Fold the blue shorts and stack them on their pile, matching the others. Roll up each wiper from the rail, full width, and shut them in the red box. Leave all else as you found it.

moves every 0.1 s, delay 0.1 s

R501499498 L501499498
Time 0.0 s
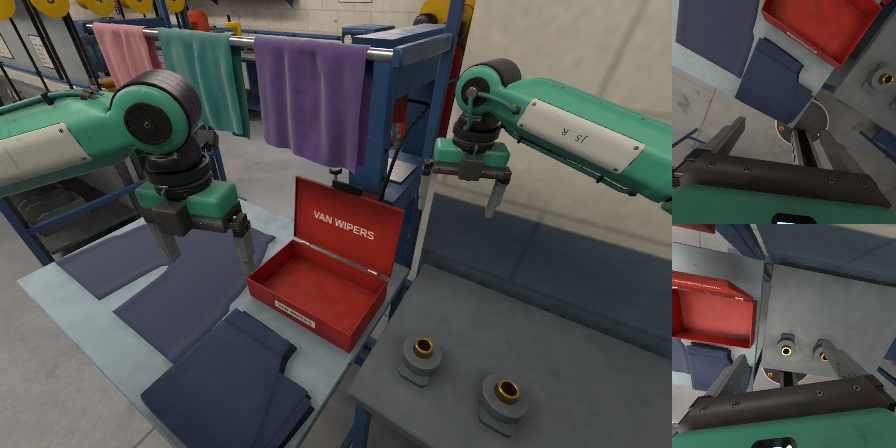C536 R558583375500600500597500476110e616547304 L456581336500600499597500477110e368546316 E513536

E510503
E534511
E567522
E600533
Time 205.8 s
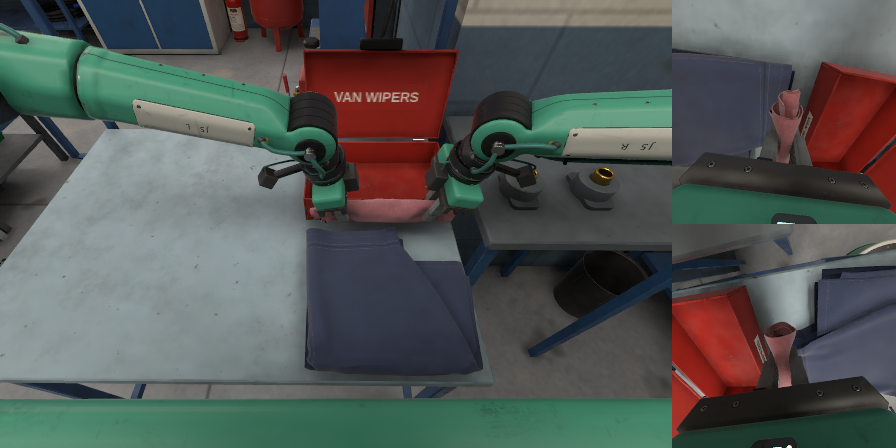C552 R546617353479597514498514401015e637539303 L505618353521597514501485599016e406538331 E500552

R500499539506500500500 L500499539506500500500e508502503
R500498539506500500500 L501498540506500500500e507503503
R501498539506500499497 L500498540506500500500e508507504
R501499540506500499500 L500499540506500500500e508507504
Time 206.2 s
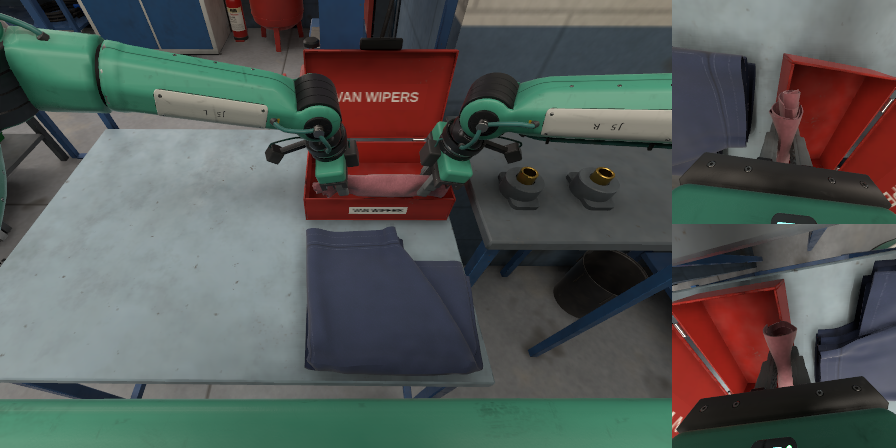C552 R547617370480595522499522402016e633540308 L506618370521595521501478598016e409539332 E500552

R500501541506501500500 L500500540506500500500e509507504
R499503541507501500500 L500503541507500499500e512508505
R500505541507500500500 L501505541507500499500
R500508539507500500500 L500508539507500500500
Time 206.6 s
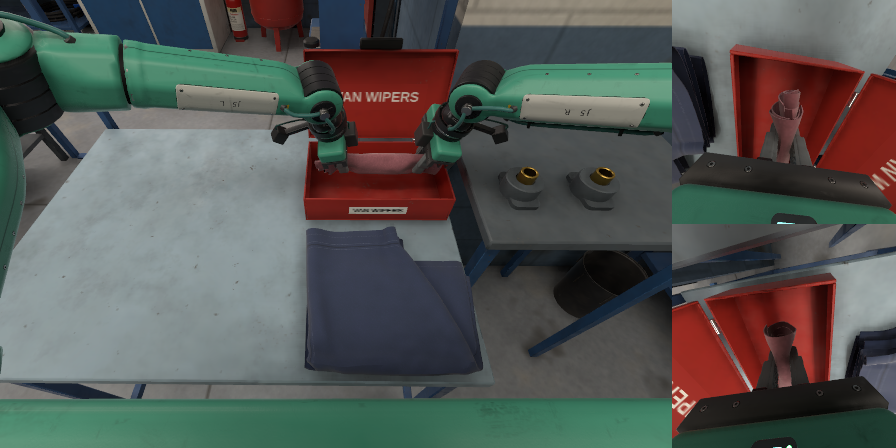C552 R547618388480593530499530405016e627542313 L507620388521593529501470595016e413542334 E500552

R500512535506500500500 L500511535506500500500
R500519529505500500500 L499519529505500500500
R499527525e483515514 L500527525
R499533519502500500500 L500534519
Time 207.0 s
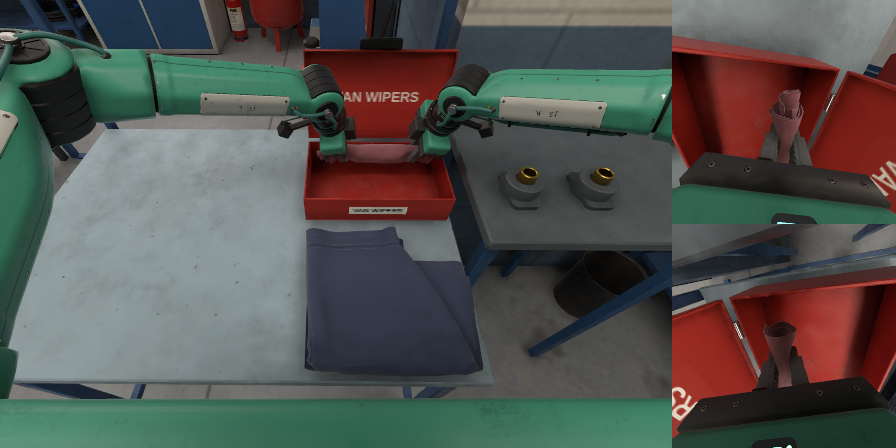C552 R547627401480591536499536407016e621548319 L507628401521591535502464593016e419549336 E500552

R499534514 L499535514
R500530507 L499529508
R500521503 L500520503502500500500
R500511500 L500510500
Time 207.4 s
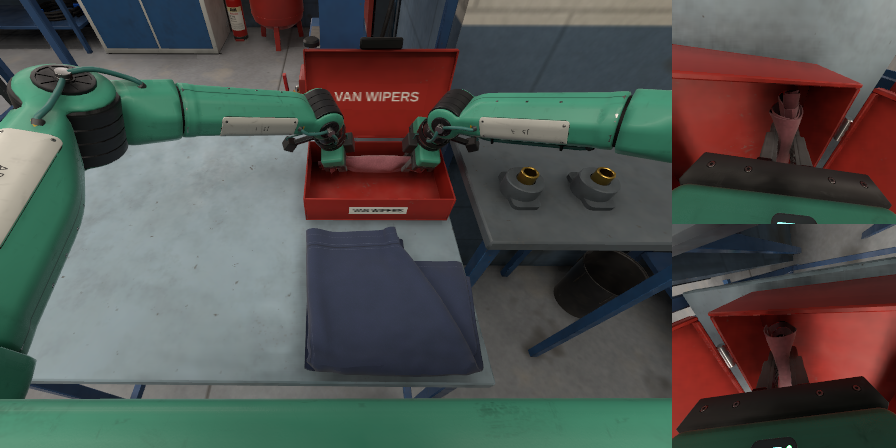C552 R547639405480591536499537407016e618554321 L507641405521591536502463593016e422557337 E500552

L499503499
hold
hold
hold
hold
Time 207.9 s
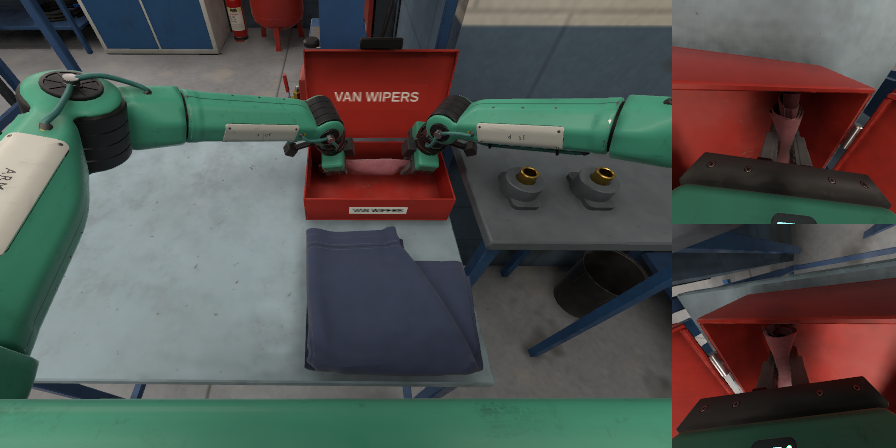C552 R548640406480591537499537407016e617555322 L507642406521591537502462593016e422558337 E500552

hold
hold
R499499499500500500528 L500499499500500499529
hold
L499499499500500500500
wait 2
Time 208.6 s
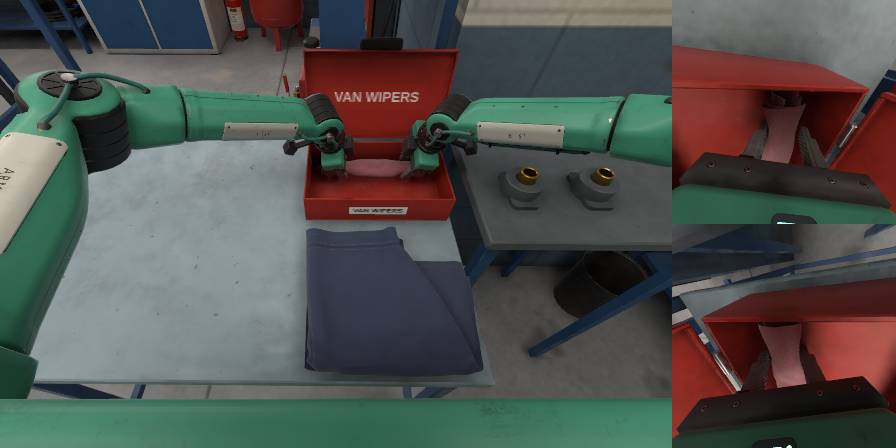C552 R548640406480591537499538407043e617555322 L507641406522590537502462592044e422558337 E500552

hold
hold
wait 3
R500494494 L499495493
R501485490499501500500 L498486489498500500500
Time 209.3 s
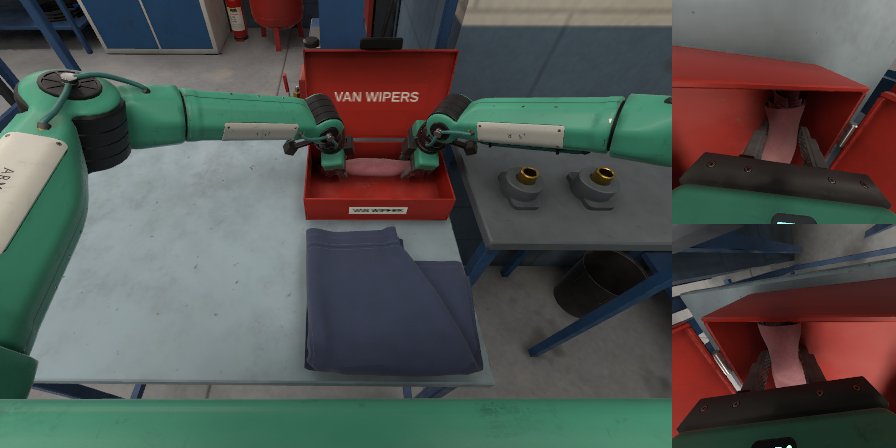C552 R547640406480591537499538407043e618554321 L507641406522590537502462592044e422557337 E500552

R502472487 L496473485
R501464483499500500500 L495465483499500500500e489477497
R500462481 L495463481499500501500
R500466479498500500500 L495466479498500501500
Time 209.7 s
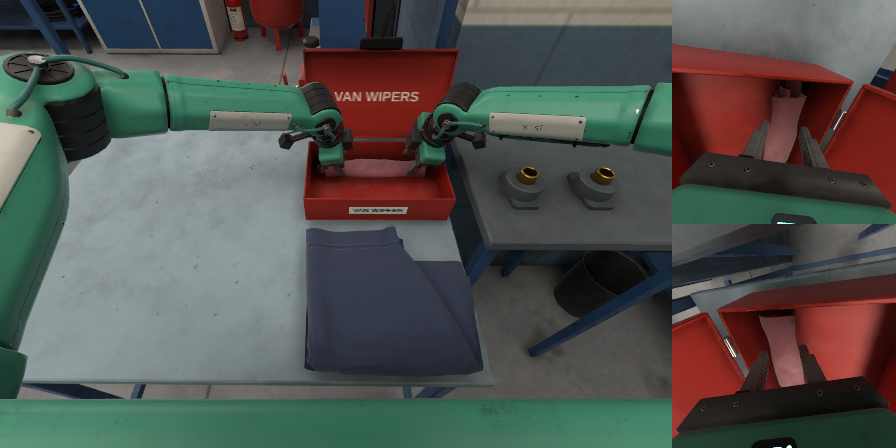C552 R548628400480591536498537407044e623547317 L505630400521591535502463593045e417548336 E500552

R500474475497500500500e509484491 L493473474497500500500
R498479470497500500500 L491479469497500500500
R497484464497500500500 L487485465497500500500
R496487461497500500500 L485488461496500500500
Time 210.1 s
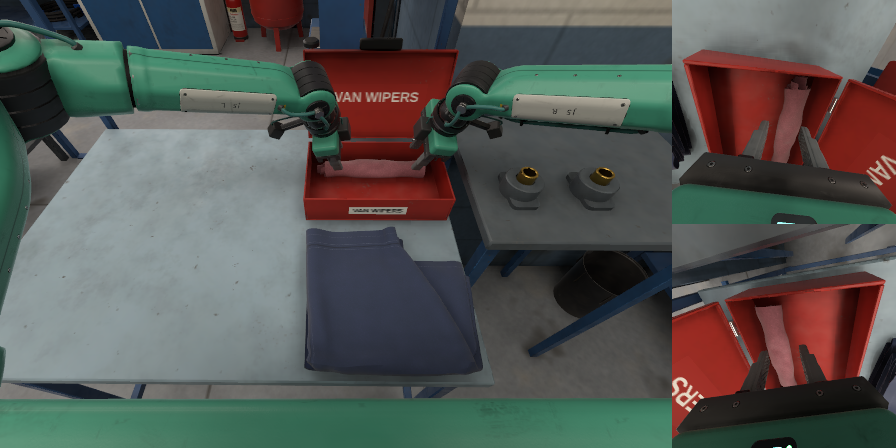C552 R548618389480592533498534406044e629541312 L502619389521592532502467594045e408541332 E500552

R497491460496500500500 L485491460496500500500
R496493461496500500500 L485493461496500500500
R497495462495500500500e507494492 L484496462495500500500e481493490
R497497463495499500500 L484497463495500500500
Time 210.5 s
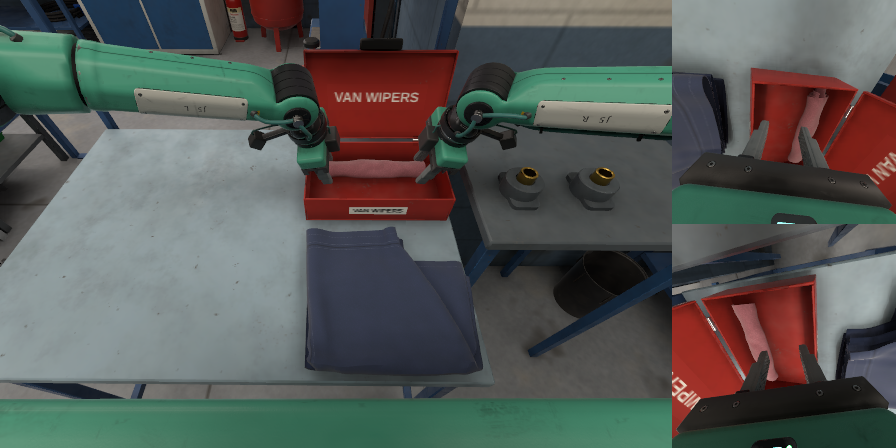C552 R546614373480594529498529404044e633539307 L496616373521594528501472596045e399537328 E500552

R497497469496499500500 L487498469496500500500
R497499477497500500500 L490499477
R498499488 L494499488498500500500
hold
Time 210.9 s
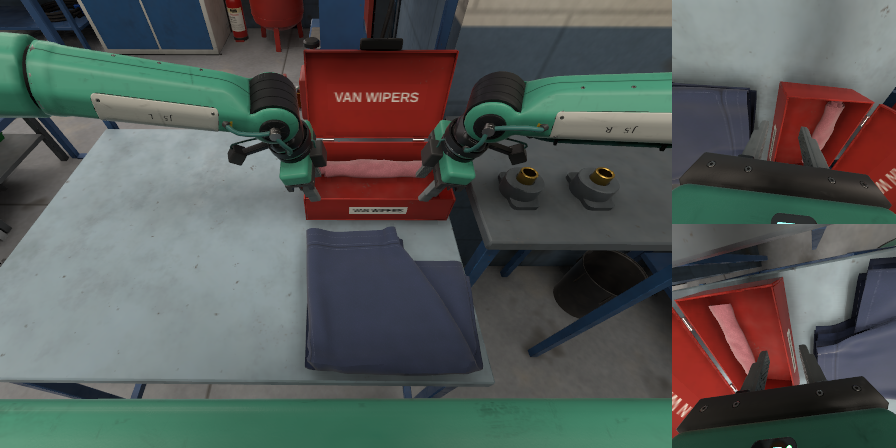C552 R546614362479595524498524403044e636538305 L491615362521595523501476597045e393536325 E500552

hold
L500500499
R500499499 E500498
E500481
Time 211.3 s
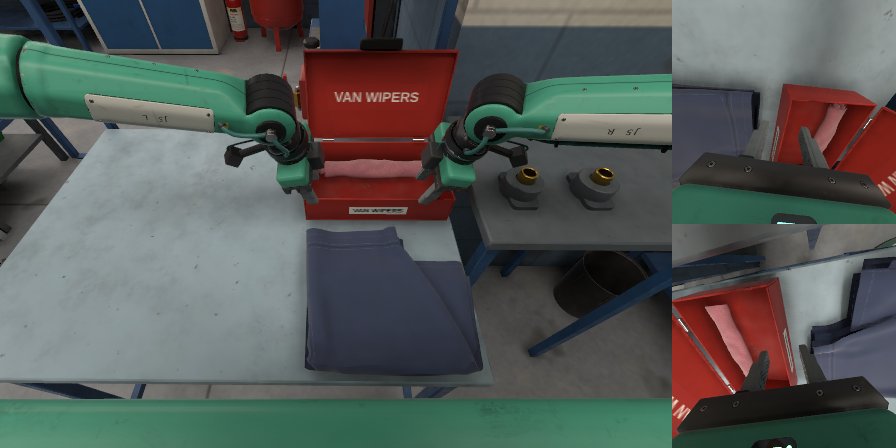C552 R545614361479595523498524403044e636538305 L491615361521595522501477597045e393536325 E500552

E500454
E500428
E500419
E500432
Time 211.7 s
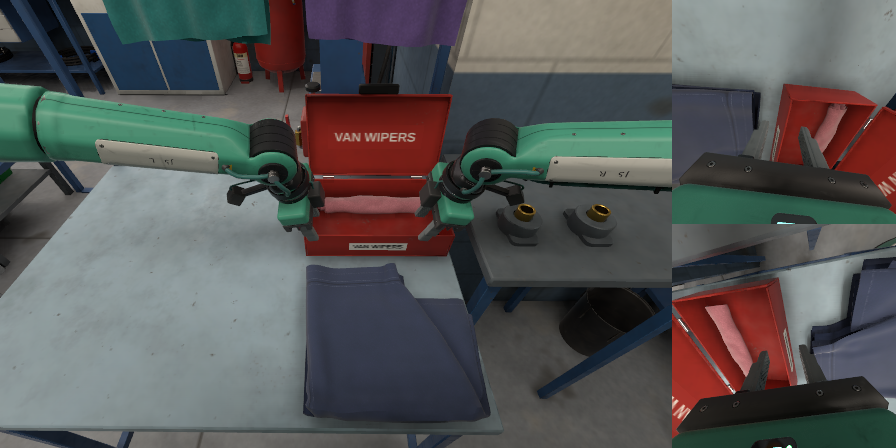C541 R545617359479595523498524403044e635542303 L490618359521595522501477597045e393539323 E500541

hold
hold
hold
hold
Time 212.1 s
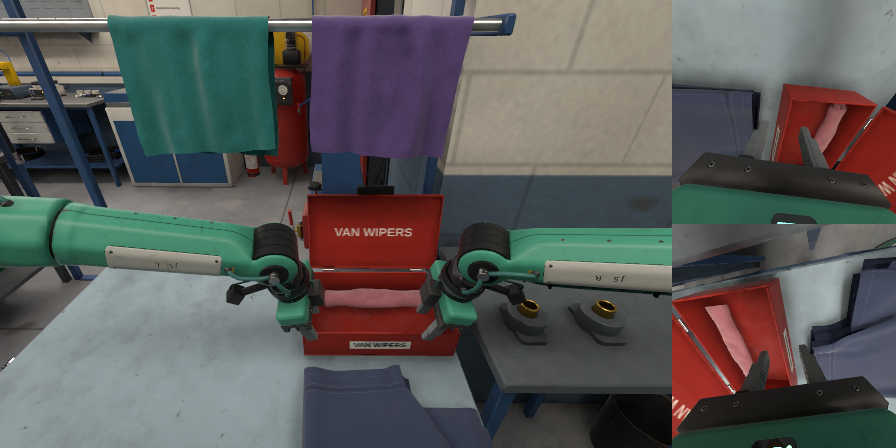C530 R545620358479595523498524403044e635545302 L490622358521595522501477597045e393543321 E500530

hold
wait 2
R498498498498503501486 L499498498498497499486
R496497496496507503500 L499497496496494497500
R494495494493510505500 L499495494493490495500
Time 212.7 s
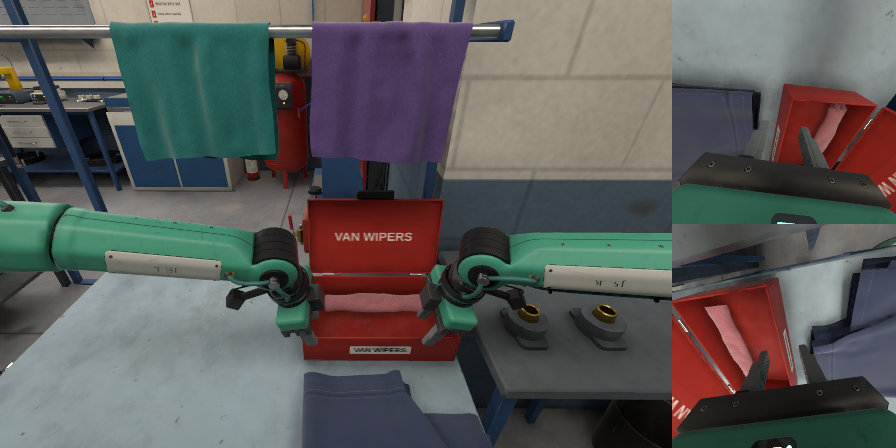C530 R544620358479595522495522402030e635545302 L490621357521595521498479598032e392543321 E500530

R493493493491513507500 L499493492490486494500
R493492493490515508500 L499492492489485494500
R493492493490515508500 L499492492489485494500
R493491493490515507500e500499500 L499492493489485493500
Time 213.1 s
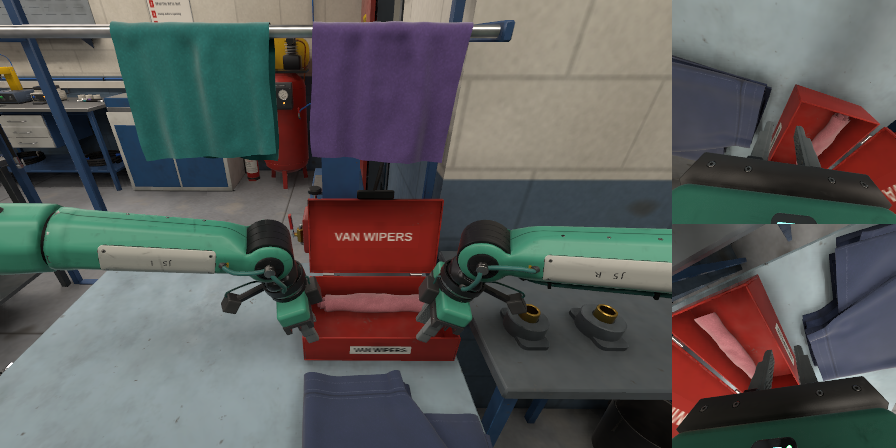C530 R542618355473595515475508404030e636546302 L490619355526596512477494597031e389545319 E500530

R493490494490515507500e499498500 L499491493489485493500e492502496
R493490495490515508500e501501499 L498491493489485493500
R493490495490515508500e501501499 L498490494489485493500
R494490494490515508500e501503499 L499490494489485494500
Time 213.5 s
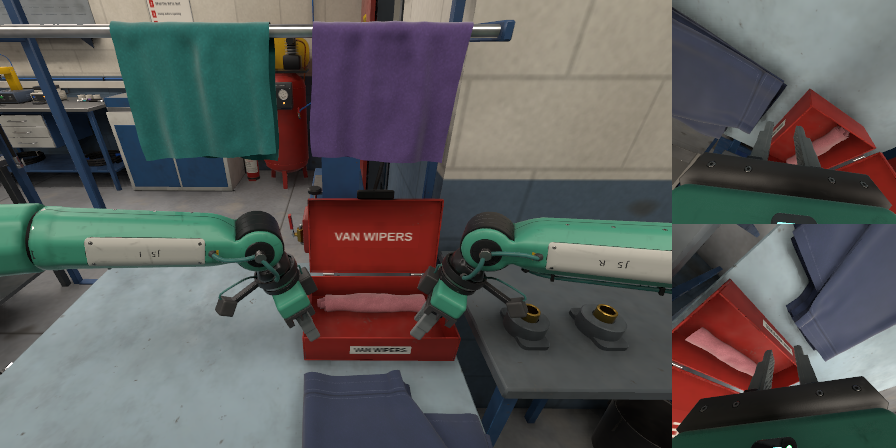C530 R539614354464593508454490412030e636545301 L489616352533594504456512589031e385545317 E500530

R494489495490514507500 L499490495490485494500
R494489496490514507500 L499489495490485493500
R494488496490515508500 L499489496489485493500
R494488497490515508500 L499488497489486493500
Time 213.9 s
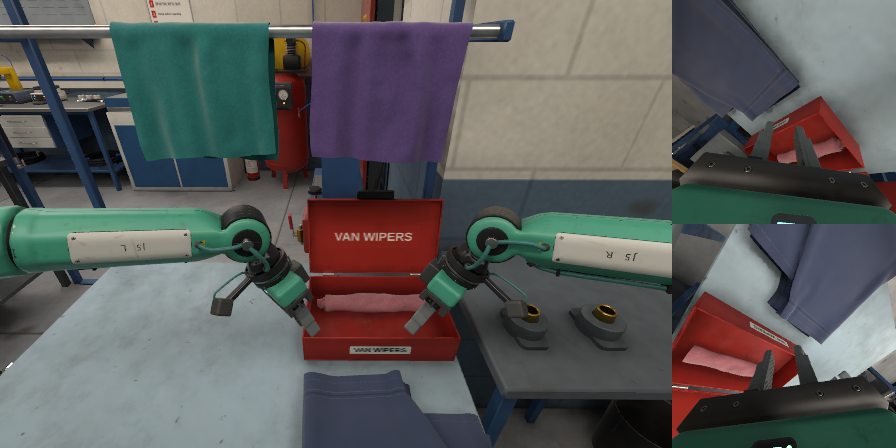C530 R537610352456590502439472426030e638546299 L489611350542591498440530574031e381547315 E500530

R495487497490515508500 L499488497489486494500
R495487498489514507500 L498488497489485494500
R496487498489514507500 L498488497488486494500
R496487498488513507500 L499487498487487494500
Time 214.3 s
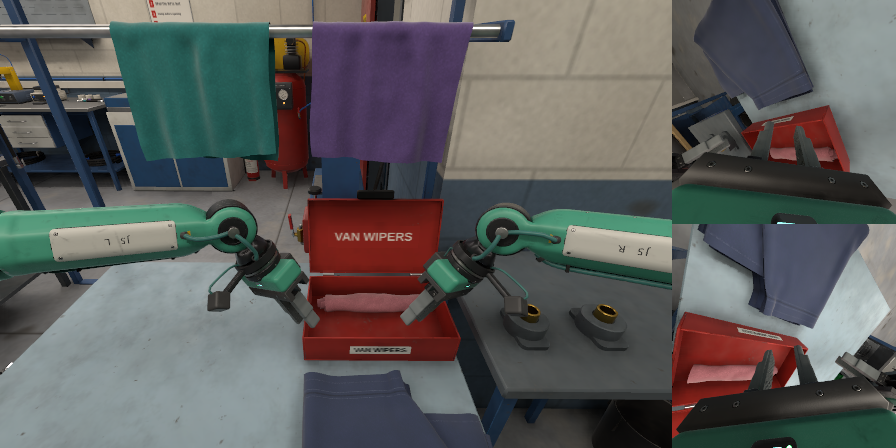C530 R534605351446584500429454447030e640547297 L489607350551586493429546553031e377548312 E500530

R496486498486512507500 L499486499486488494500
R496485498486511507500 L499485498486488494500
R496485499486511507500e500500500 L498485498486488494500
R496485498486512506500e499497500 L498485498486488494500
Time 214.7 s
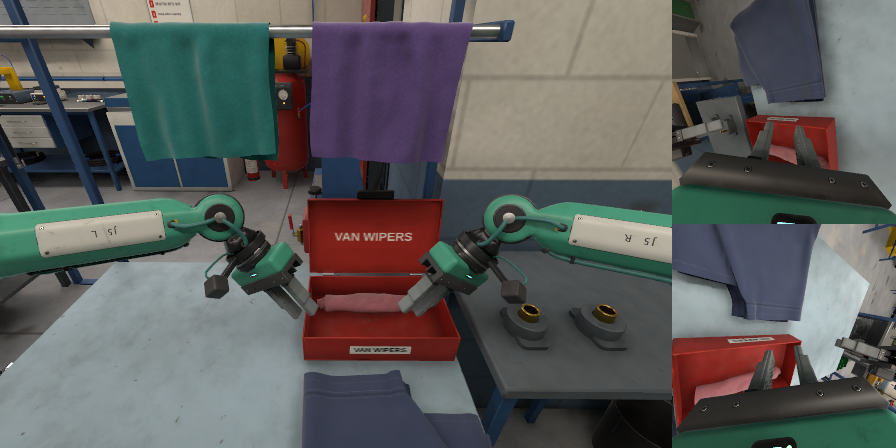C530 R533599351437578494427439470030e641548296 L488601349560579487426561529031e375550310 E500530

R496483499486512506500 L498484499486488494500e496499496
R496483500486512506500 L499483500486488494500e496498496
R497483500486511507500 L499482500486488494500e495502496
R497483499486511507500 L498482500486488495500
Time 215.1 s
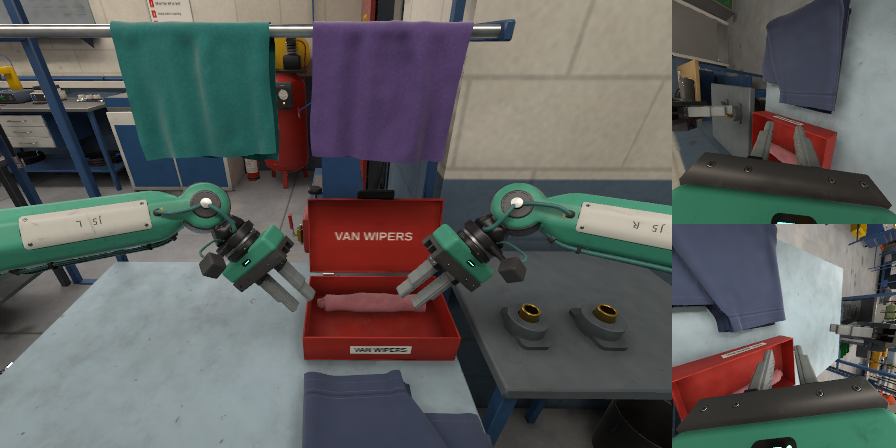C530 R531592351429570491430429497030e641547296 L488594350569570483429570502031e372550308 E500530

R497482499486512507500 L497482500486488495500
R497481500486512507500 L498482500486488494500
R497481500486511506500 L498482501486488494500
R497481501486511506500 L497481501486488494500
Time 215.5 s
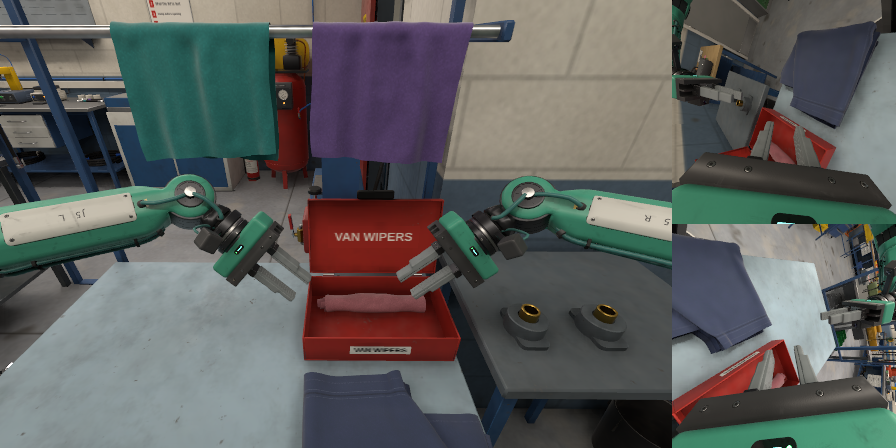C530 R530585352421560490440424524030e643547294 L487587350577561482436573475031e369550305 E500530

R498481501486512507500 L497481501486488494500
R499481501485511507500 L496481501486489494500
R499481500485509507500 L496481501486491494500
R499481501484508507500 L495481501485492493500
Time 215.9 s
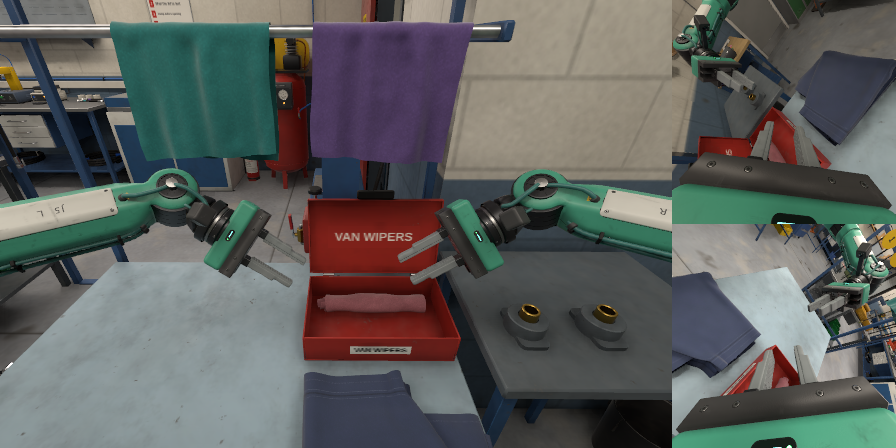C530 R530577353414550492453427549030e644548292 L486579351585551484449570450031e366551302 E500530

R500480501483507507500 L494481502484493493500
R501479501483506507500 L493480502483493493500
R502479501483505508500 L493480502483493493500
R503479501483505508500 L492479502484493493500
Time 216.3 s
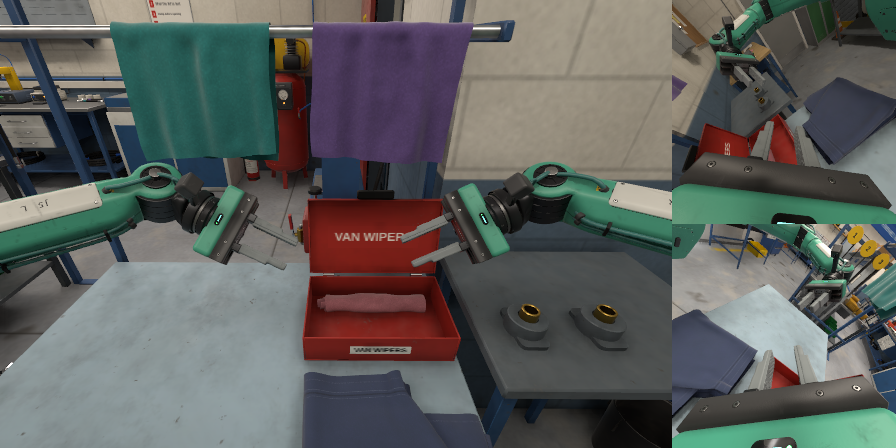C530 R530569353408538490466437570030e645548291 L483571352591538483462559429031e363552299 E500530

R503478502483506508500 L491479503484494493500
R504477503483506507500 L490479504484494492500
R505478503483506507500 L490479504484493492500
R505477503483506507500e501499498 L489479505484493493500
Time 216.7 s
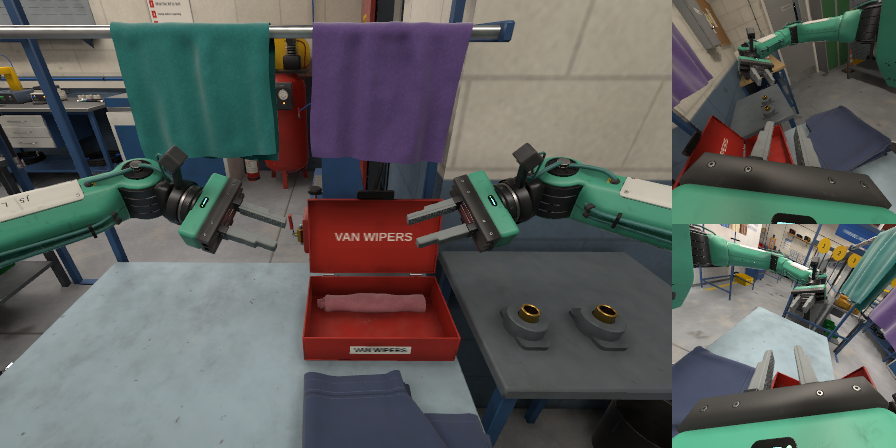C530 R532560355404525490479455587030e646549290 L479563355596524485475544413031e361554296 E500530

R505477503483505508500e501498498 L488479505484494493500
R507477504484505508500 L487478505484494493500
R507477505484506508500 L487479505483493493500
R508476505483506507500 L488478506483493493500
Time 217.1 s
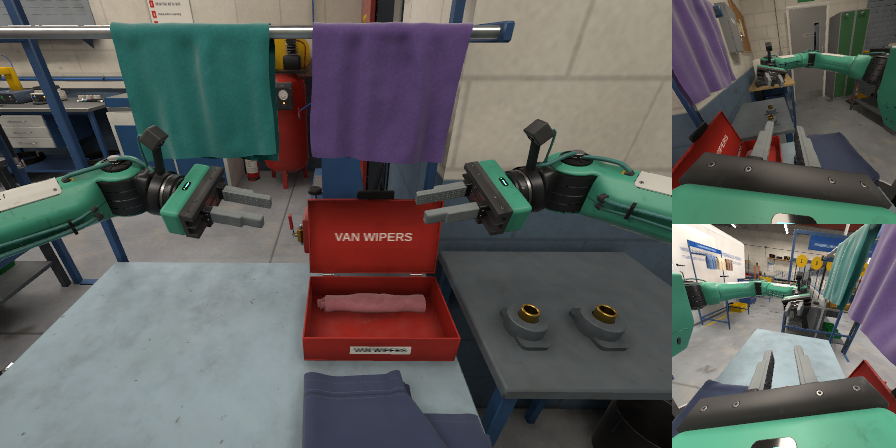C530 R534551357401512494491476597030e647548287 L474554357599512490488523404031e358554292 E500530

R507477505483506507500 L487478506484494493500e495496492
R506480504486505506500 L489482505488495494500
R505486502491503505500 L492487503491496496500
R503492501495502503500 L496493501495498498500
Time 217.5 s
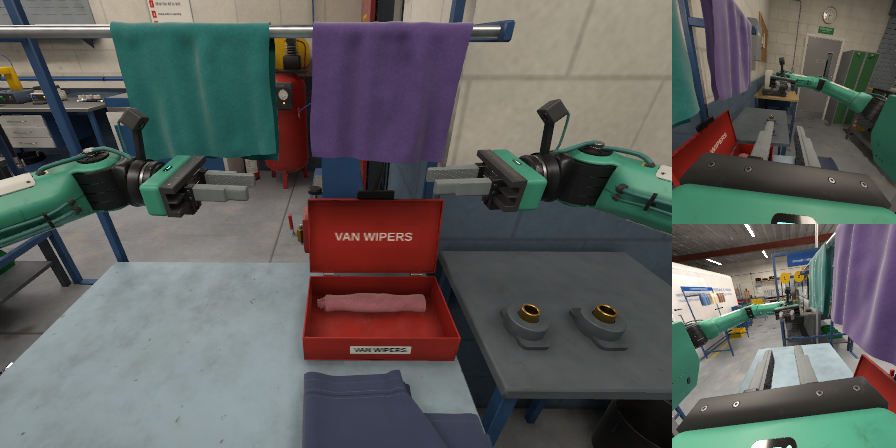C530 R537542359400502500500497600030e649548285 L470546360600502498498503400031e356553289 E500530

hold
R500499499500500500500 L500499499500500499500
hold
hold
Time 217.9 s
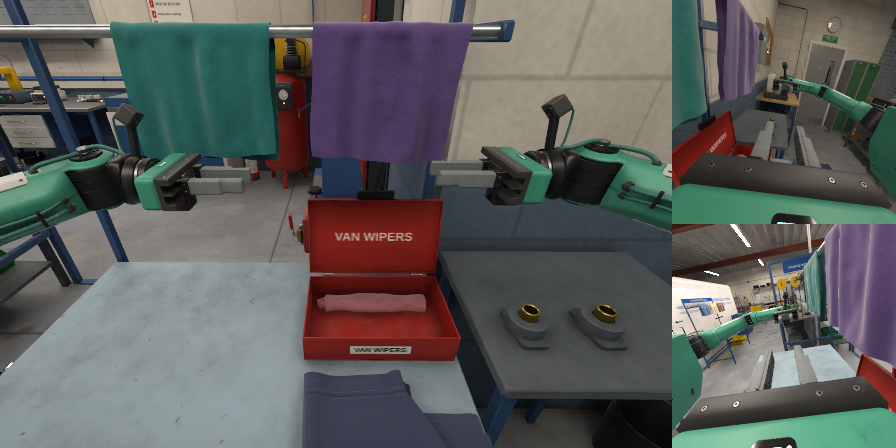C530 R538541360400500501501500600030e649548285 L469545361600500499499500400031e355553289 E500530

hold
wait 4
R501499498 B500503500
B500512500
B501526499
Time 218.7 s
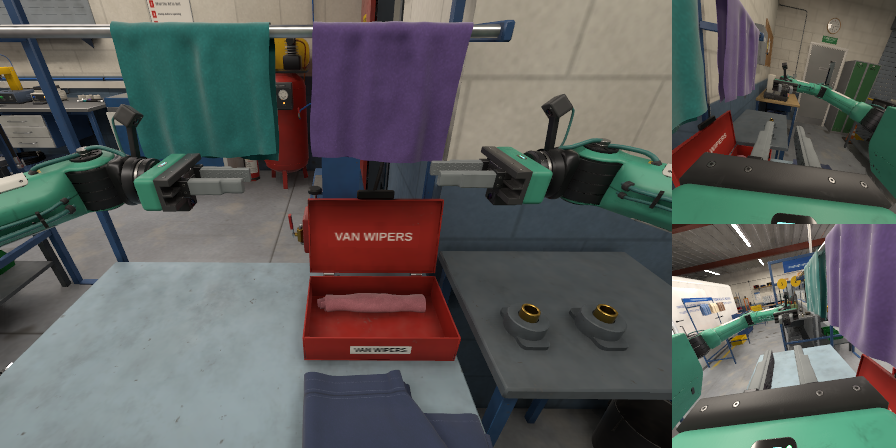C530 R538541360400500501501500600030e647548285 L469545361600500499499500400031e354553289 E500530

B501539498
R492499499 B501550498
R495499499 B501558499
B501562498
